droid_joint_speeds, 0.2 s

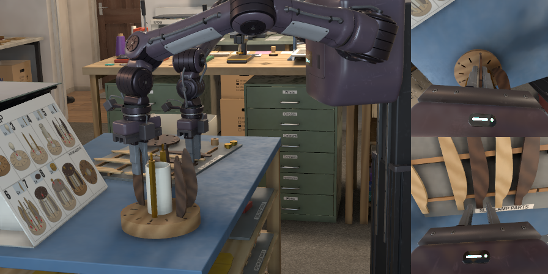R joints 98 51 -118 110 -68 -2 2, 432 -231 40, 0 0 -100, -56 -83 0, 31. L joints 108 14 -128 66 -65 29 -90, 607 142 125, 1 0 -100, -79 -61 0, 9. Torso joints 773. Base. Camera 668 1697 574, -14 -96 -24, -99 15 -4

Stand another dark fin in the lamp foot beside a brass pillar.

[-0.14, -0.05, -0.04, -0.10, 0.13, -0.09, -0.06, 0.72, 0.00, 0.01, 0.00, 0.01, 0.00, 0.00, 0.00, 0.83, 0.000, 0.000, 0.000, 0.00]
